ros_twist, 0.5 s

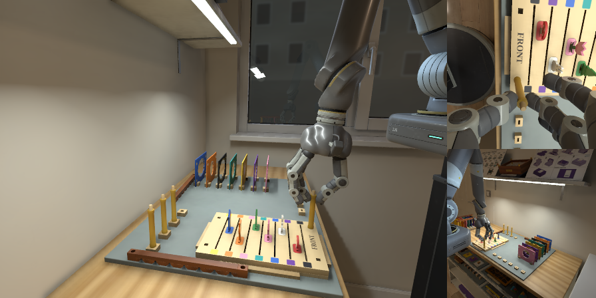R 409 50 126, 11 -3 -99, 97 -24 11, 7, tips 0 -16 176, 30 37 178, 0 14 180, -30 37 178. Base. Camera 652 612 361, -3 -98 -21, -100 3 1

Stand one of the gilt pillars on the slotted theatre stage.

twist: {linear: {x: 0.000, y: 0.000, z: 0.000}, angular: {x: 0.00, y: 0.00, z: 0.00}}
gripper: {position: 0.029}
thumb: {thumb_x: 0.000, thumb_y: -0.039, thumb_z: 0.003}
index: {index_x: 0.000, index_y: 0.000, index_z: 0.000}
middle: {middle_x: 0.000, middle_y: 0.044, middle_z: 0.009}
ring: {ring_x: 0.000, ring_y: 0.000, ring_z: 0.000}
cmd_vel: {linear: {x: 0.000, y: 0.000}, angular: {z: 0.000}}
